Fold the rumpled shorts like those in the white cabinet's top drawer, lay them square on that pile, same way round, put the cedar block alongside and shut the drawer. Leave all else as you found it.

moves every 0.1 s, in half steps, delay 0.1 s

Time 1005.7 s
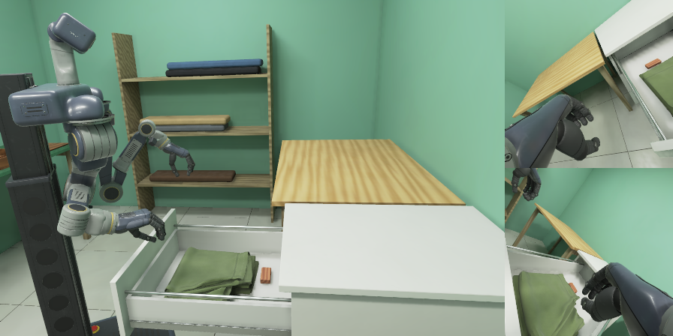C518 R422624476542587527572450548002t515539623i521556625m504556625r488558622l472560609e351598513 L421612592505600501401505484031t515476624i521430625m504430625r487429622l472427609e347623578

R501502498500500500500m500501500
Rt500499500
hold
hold
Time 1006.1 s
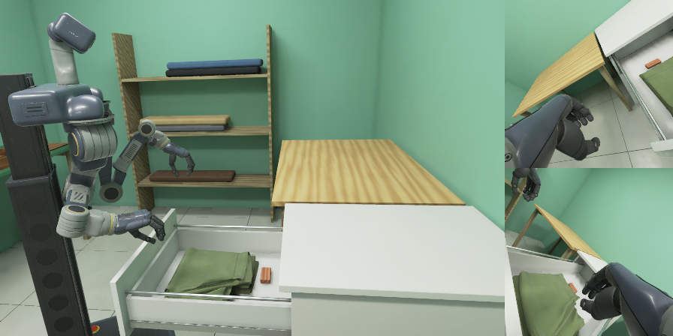C518 R422625476542586528572450548006t515536624i521558626m504557625r488558622l472560609e351598513 L421612592505600501401505485031t515476624i521430625m504430625r487429622l472427609e347623578

hold
R499502497
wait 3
Re510504503
Re521510508
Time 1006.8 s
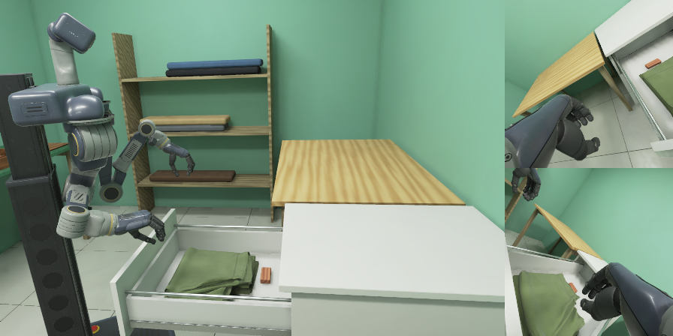C518 R422625476542586528572450548006t515536624i521558626m504557625r488558622l472560609e351599513 L421612592505600501401505484031t515476624i521430625m504430625r487429622l472427609e347623578

hold
hold
hold
hold
B500505494
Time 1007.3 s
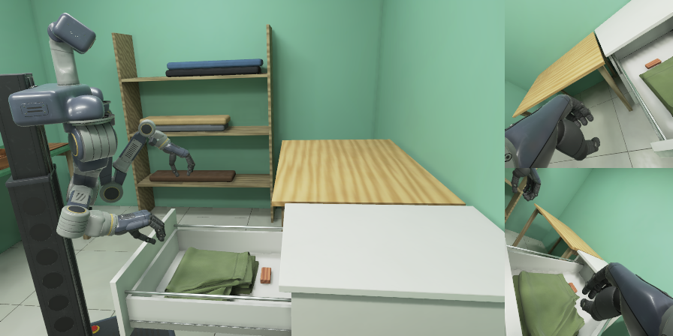C518 R422625476542586528572450548006t515536624i521558626m504557625r488558622l472560609e353600514 L421612592505600501401505484031t515476624i521430625m504430625r487429622l472427609e347623578

B500516481
B499529465
B499540451
B500548441
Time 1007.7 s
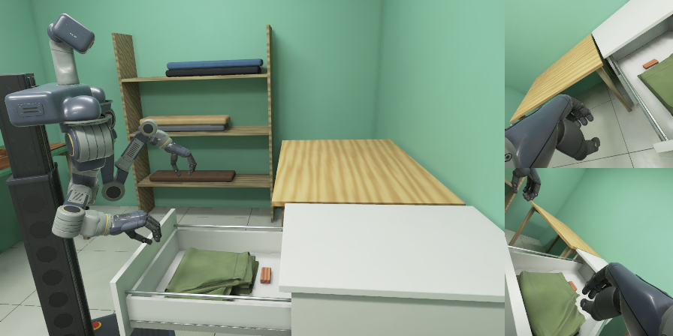C518 R416625478544586525575450542006t515536624i521558626m504557625r488558622l472560609e349599524 L423612593505600501400505492031t515476624i521430625m504430625r487429622l472427609e348623589

B501554434
B501556431
B501555432
B501551437
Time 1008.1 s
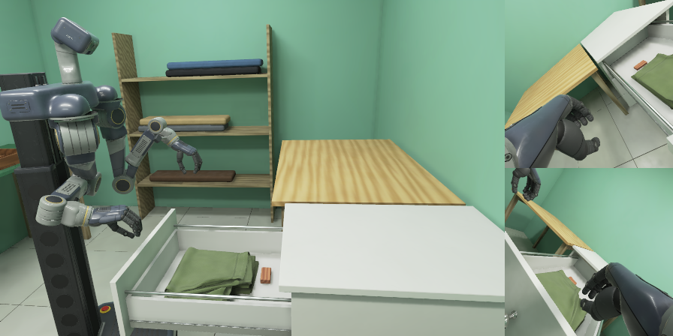C518 R399625489548586515582450527006t515536624i521558626m504557625r488558622l472560609e343600547 L429612600505600499401505512031t515476624i521430625m504430625r487429622l472427609e356623610

B500544446
B500534458
B500522472
B500509487
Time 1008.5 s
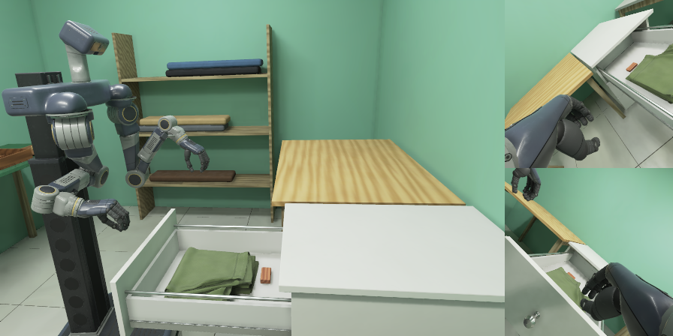C518 R388625499550586507585450514006t515536624i521558626m504557625r488558622l472560609e341600562 L435612604505600498404505527031t515476624i521430625m504430625r487429622l472427609e363623623

hold
hold
hold
hold
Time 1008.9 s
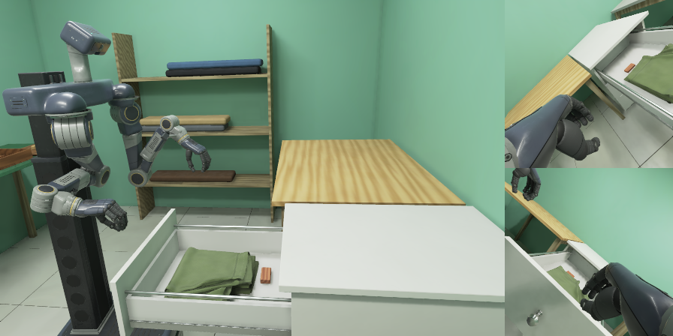C518 R387625498550586507585450513006t515536624i521558626m504557625r488558622l472560609e341600562 L435612603505600499404505528031t515476624i521430625m504430625r487429622l472427609e363623623

hold
hold
hold
R498510499501500498500
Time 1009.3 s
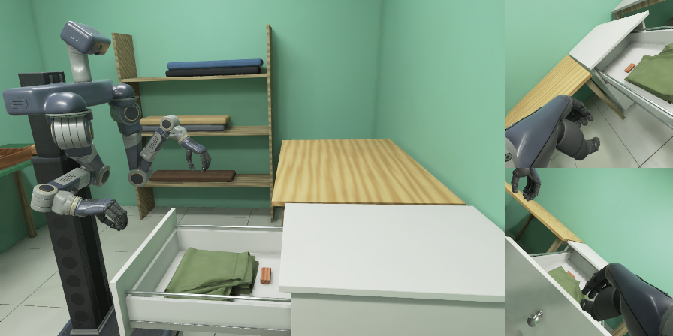C518 R387625498550586507585450513006t515536624i521558626m504557625r488558622l472560609e341600562 L435612604505600498404505528031t515476624i521430625m504430625r487429622l472427609e363623623

R498520499501500494500e486494501
R498532499501500491500
R498542499502500489500
R501552498503500488500e488504493
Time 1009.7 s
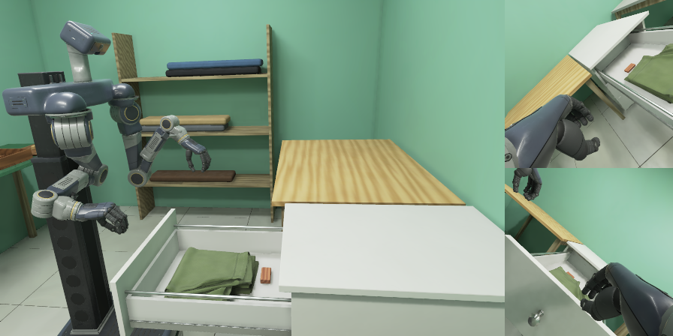C518 R387630498554584508583446513006t515536624i521558626m504557625r488558622l472560609e339599562 L435612604505600499404505528031t515476624i521430625m504430625r487429622l472427609e363623623

R501562498502500485500e486508488
R501566498502500485500
R503566499504500486500
R505564499503500488500
